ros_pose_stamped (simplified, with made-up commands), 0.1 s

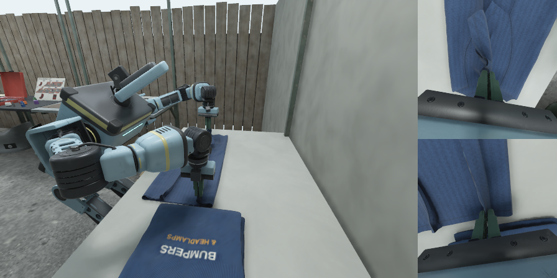R 556 -229 43, 0 -1 -100, 100 1 0, 4. L 497 275 108, -1 -1 -100, -100 7 1, 3. Base. Camera 689 -752 481, -17 90 -39, 98 18 0
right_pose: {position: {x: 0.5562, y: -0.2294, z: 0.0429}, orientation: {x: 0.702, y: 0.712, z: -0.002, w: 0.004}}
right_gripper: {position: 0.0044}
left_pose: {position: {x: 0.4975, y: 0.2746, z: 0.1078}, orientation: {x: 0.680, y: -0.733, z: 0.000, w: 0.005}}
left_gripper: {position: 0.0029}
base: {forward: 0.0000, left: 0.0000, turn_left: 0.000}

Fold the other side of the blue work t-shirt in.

right_pose: {position: {x: 0.5547, y: -0.2292, z: 0.0389}, orientation: {x: 0.702, y: 0.712, z: -0.002, w: 0.004}}
right_gripper: {position: 0.0000}
left_pose: {position: {x: 0.4850, y: 0.2747, z: 0.0894}, orientation: {x: 0.667, y: -0.745, z: -0.001, w: 0.005}}
left_gripper: {position: 0.0000}
